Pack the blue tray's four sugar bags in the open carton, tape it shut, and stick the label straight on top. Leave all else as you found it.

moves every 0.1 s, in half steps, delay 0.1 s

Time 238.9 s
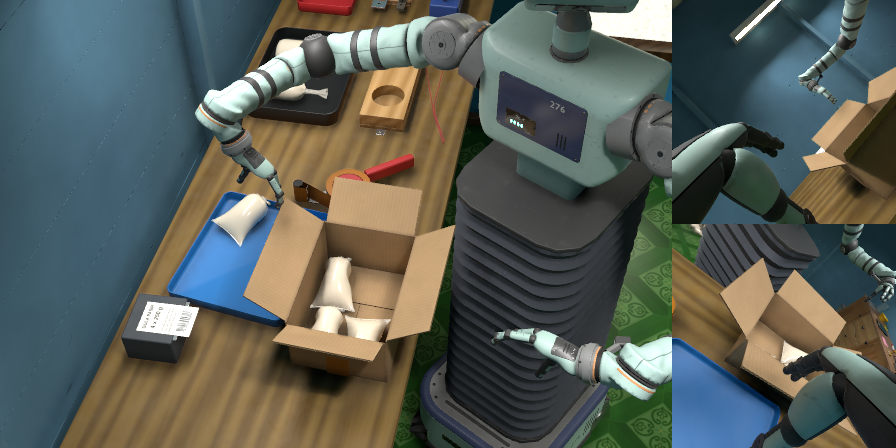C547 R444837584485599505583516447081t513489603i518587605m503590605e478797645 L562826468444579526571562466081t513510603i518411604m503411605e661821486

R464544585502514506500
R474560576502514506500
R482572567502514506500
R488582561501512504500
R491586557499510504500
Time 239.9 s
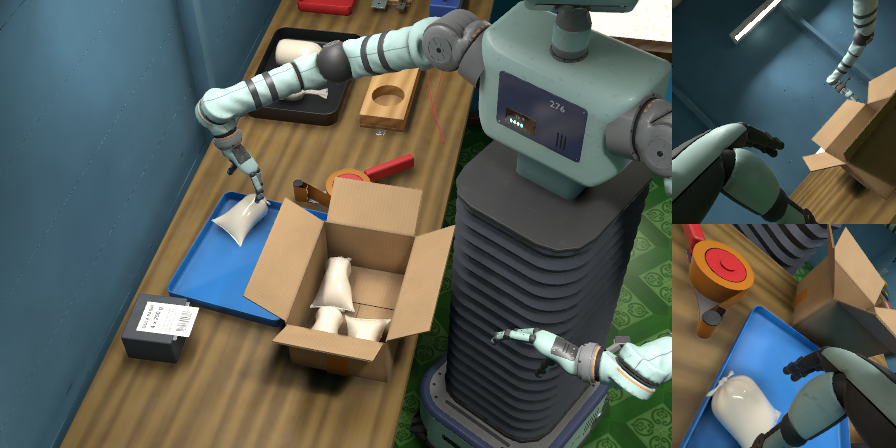C547 R430870622480598508571520433081t513489603i518587605m503590605e488810653 L562826468444579526571562466081t513510603i518411604m503411605e661821486

hold
hold
hold
hold
R503496497
hold
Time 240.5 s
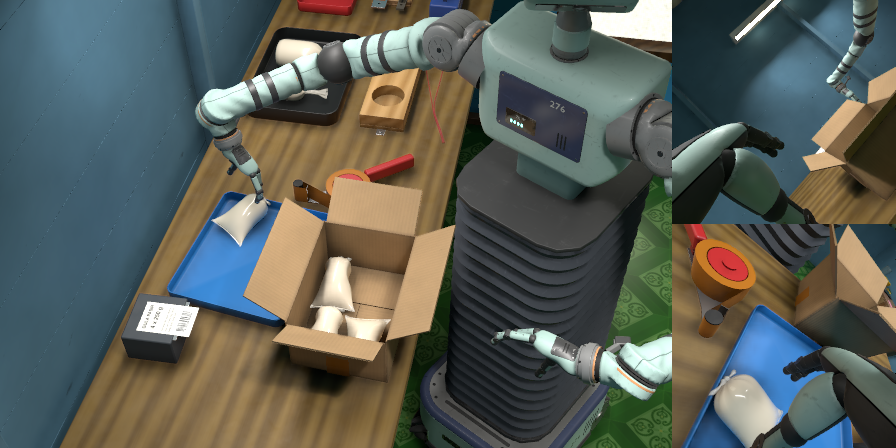C547 R430871622480598509571521433081t513489603i518587605m503590605e488810653 L562826468444579526571562466081t513510603i518411604m503411605e661821486

R502498499
hold
hold
R502528501
R501558502500498500500
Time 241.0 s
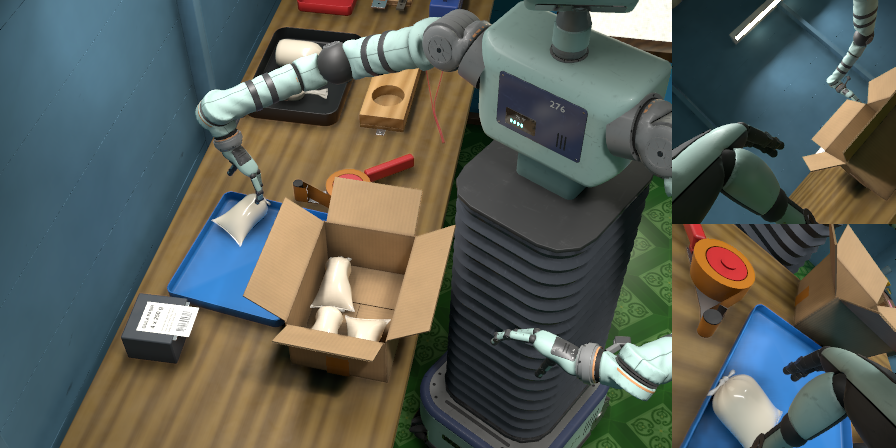C547 R430871621480598509571521433081t513489603i518587605m503590605e488810653 L562826468444579526571562466081t513510603i518411604m503411605e661821486

R501562502
R501554502
R502550501
R502544501
R502524501
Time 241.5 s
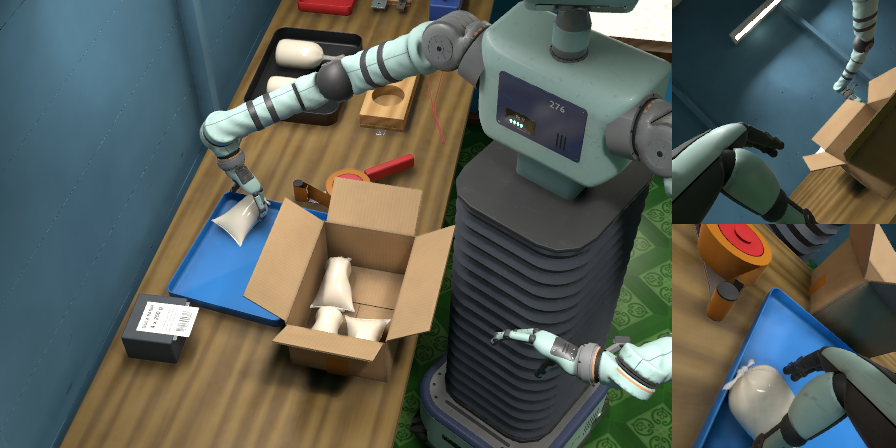C547 R430887621480598509572520433081t513489603i518587605m503590605e487816643 L562826468444579526571562466081t513510603i518411604m503411605e661821486

hold
hold
Rt500503501i500497501m500497500
Rt500508501i500492500m500491500
Rt500511501i500489500m500488500
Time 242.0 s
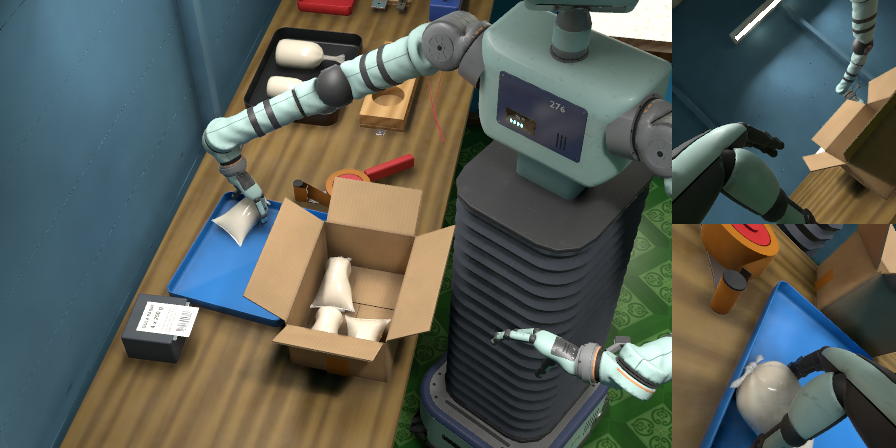C547 R430890622480598509572521433081t513490603i518587605m503589605e486817641 L562826468444579526571562466081t513510603i518411604m503411605e661821486

Rt500512500i500490499m500488500
Rt500512500i500490500m500488500
Rt500512500i500487500m500488500
Rt500514500i500487500m500488500
Rt500505500i500498500m500499500
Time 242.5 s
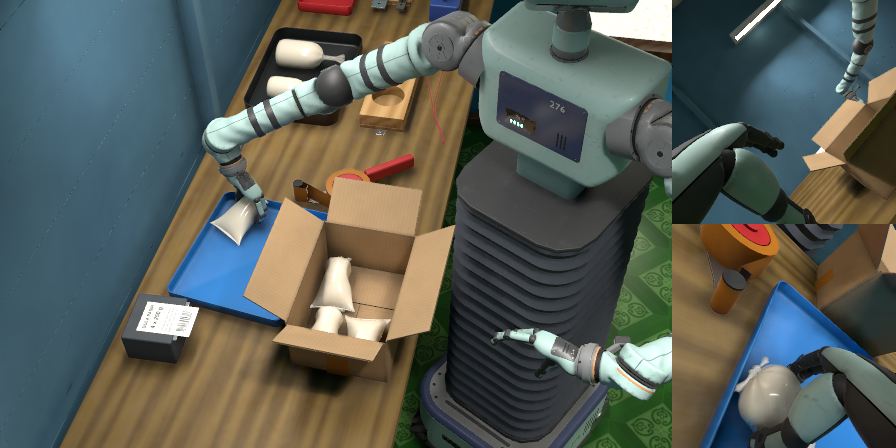C547 R430891621480598509572521433057t513504604i518573605m503573605e486817641 L562826468444579526571562466081t513510603i518411604m503411605e661821486

Rt501511500i500495500m500498500
Rt501518498i500491499m500496499
Rt501520498i500488499m500493499
Ri500489499
Rt501516498i500489499m500492499
